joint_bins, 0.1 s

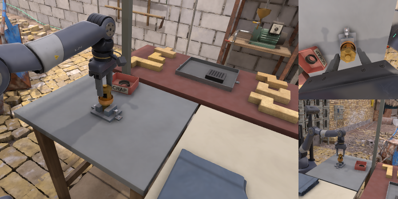R joints -32 39 41 0 100 -104, 519 292 118, 0 0 -100, -69 -72 0, 56. Torso joints 278. Base. Camera 390 -309 500, 39 72 -57, 91 -42 8

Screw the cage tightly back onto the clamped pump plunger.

128 128 128 128 128 88 131 128 128 128 128
